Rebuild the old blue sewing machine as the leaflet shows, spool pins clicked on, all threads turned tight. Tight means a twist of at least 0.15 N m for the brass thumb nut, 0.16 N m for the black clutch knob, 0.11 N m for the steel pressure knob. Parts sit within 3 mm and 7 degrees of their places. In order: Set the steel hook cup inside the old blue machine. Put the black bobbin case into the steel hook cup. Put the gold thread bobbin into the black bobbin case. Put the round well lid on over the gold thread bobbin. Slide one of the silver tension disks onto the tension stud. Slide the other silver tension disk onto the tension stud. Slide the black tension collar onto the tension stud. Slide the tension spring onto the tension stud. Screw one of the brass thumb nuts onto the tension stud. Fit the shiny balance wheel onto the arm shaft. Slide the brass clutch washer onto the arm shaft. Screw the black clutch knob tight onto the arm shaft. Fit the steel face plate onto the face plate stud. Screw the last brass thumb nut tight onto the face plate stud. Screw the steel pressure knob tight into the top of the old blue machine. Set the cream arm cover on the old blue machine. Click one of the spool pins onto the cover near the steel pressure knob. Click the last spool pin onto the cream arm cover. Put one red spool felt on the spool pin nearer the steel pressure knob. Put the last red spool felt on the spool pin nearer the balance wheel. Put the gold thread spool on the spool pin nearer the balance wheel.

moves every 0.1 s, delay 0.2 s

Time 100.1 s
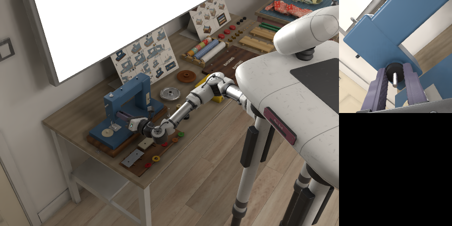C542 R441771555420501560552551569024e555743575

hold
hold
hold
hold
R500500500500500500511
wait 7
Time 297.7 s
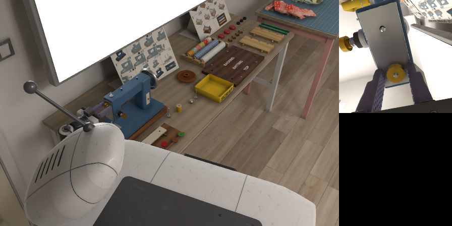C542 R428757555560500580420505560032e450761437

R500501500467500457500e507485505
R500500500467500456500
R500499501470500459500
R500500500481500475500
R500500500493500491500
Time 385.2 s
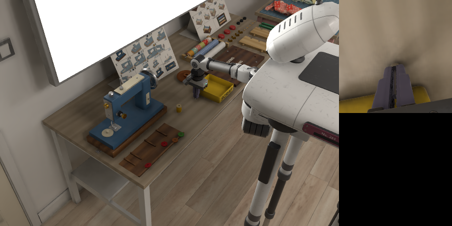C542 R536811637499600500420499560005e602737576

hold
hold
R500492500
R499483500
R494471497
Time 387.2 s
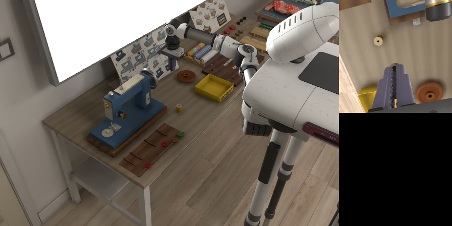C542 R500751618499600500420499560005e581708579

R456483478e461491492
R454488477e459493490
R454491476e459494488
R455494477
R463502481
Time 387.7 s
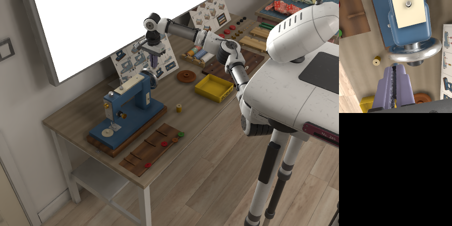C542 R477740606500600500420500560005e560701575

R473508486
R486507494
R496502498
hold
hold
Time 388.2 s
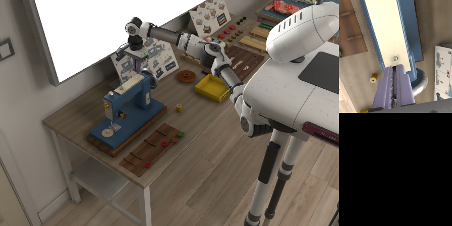C542 R460740597500600500420500560005e544701569

hold
hold
hold
hold
hold
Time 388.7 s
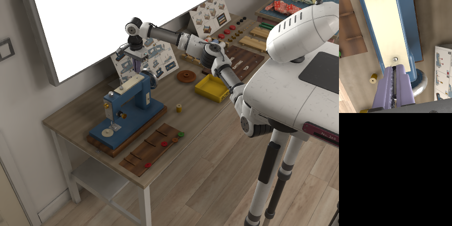C542 R460740597499600500420500560005e545701569

hold
R498508498
R497516496
R497515497
R499509499
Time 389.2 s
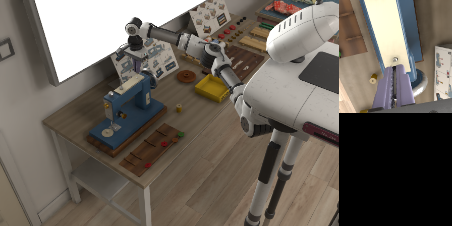C542 R460741596499600500420499560005e545702570

R500506500
R500507500
hold
hold
R500506500
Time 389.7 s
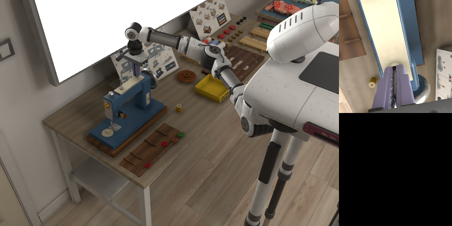C542 R459746596499600500420499560005e545704570

hold
hold
R500508500
R500510500
R500512500
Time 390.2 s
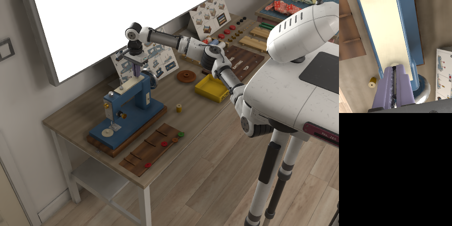C542 R459746596499600500420499560005e545705570

R500514500e502502501
R500516500
R500516500
hold
hold
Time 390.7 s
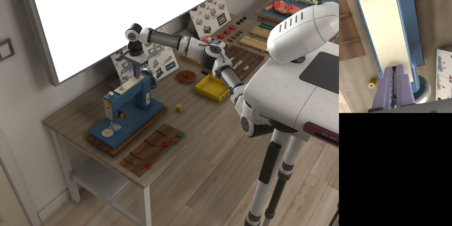C542 R459747596498600500420498560005e545704570

hold
hold
R500512500
R500508500
R500503500
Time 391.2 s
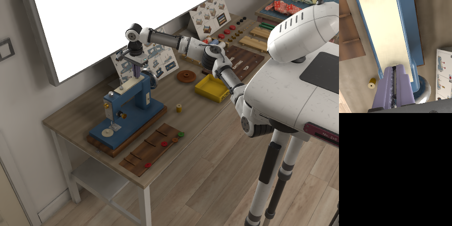C542 R459747596498600500420498560005e545704570

R500500500
R500499500
hold
hold
hold
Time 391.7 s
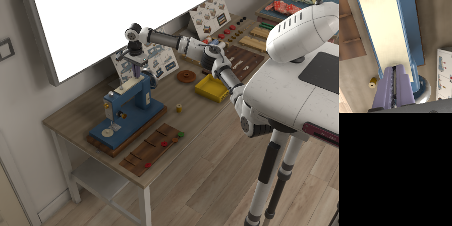C542 R459747596499600500420500560005e545704570

hold
hold
hold
hold
R500499500500500500533
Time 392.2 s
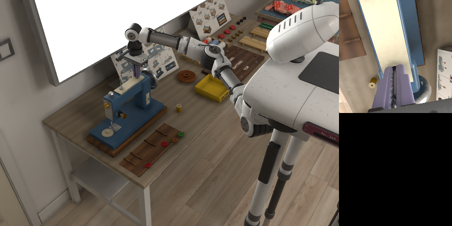C542 R459747596499600500420500560005e545704570

hold
hold
hold
hold
hold
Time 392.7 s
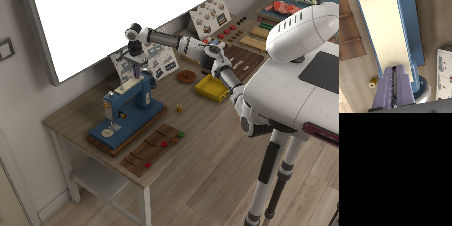C542 R459747596499600500420500560007e545704570

hold
R500500500
hold
hold
R500492500
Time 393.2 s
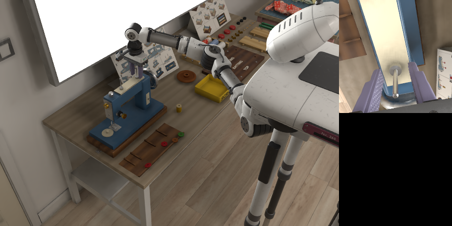C542 R459746596499600500420500560038e545704570

R500483500
R500470499
R501463495500500499508
R502470478499495499500e501483496
R504486458498490498500e509488501
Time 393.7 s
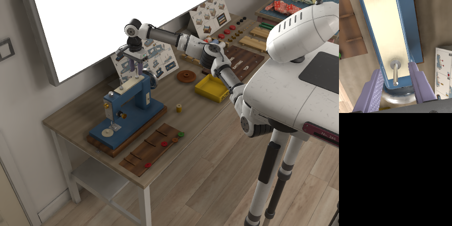C542 R459739596499600500420500560038e544701569

R506499449497486496500
R506507447496484496500
R505514449495483496500e503502502
R505519453495482496500e500498500
R505524457494482496500e498505501
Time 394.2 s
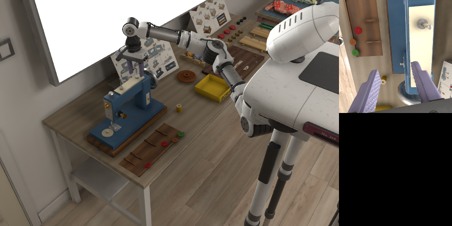C542 R462732575504600497410505543046e546697569

R505527461494483496500
R504530464493483497500
R504531467493483497500e495509500
R503533470493483497500e495507499
R503534472493483498500e491513499
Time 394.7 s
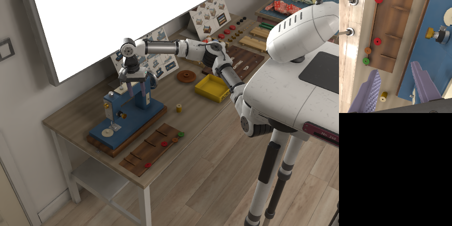C542 R464745553513599490402515511046e545701570

R503536474493483498500
R504537475493483498500
R503537474492483498500
R503539474492484499500
R503541473492484499500e489528496
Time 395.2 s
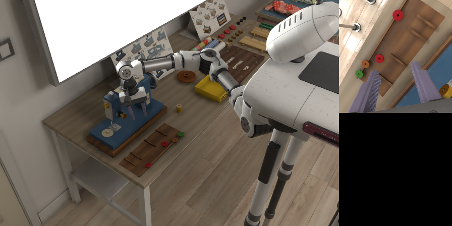C542 R466764538522596483404518478046e541710569

R503542473491484499500e488527494
R504544472491485499500e489529493
R504544472492486500500e489530492
R504539477494489500500e493526493
R505532482496493500500e496520495
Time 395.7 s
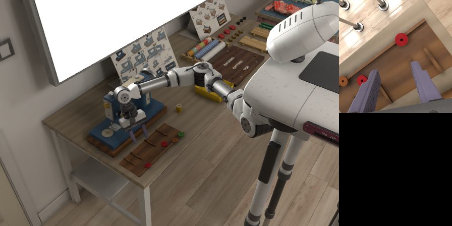C542 R468787523531592476416515448046e535725567

R504518490498496500500
R501506497
hold
hold
hold
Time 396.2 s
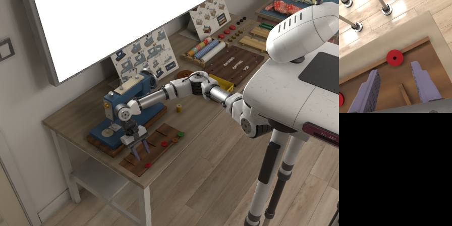C542 R470800515534590474423511437046e533734564

hold
hold
hold
hold
hold
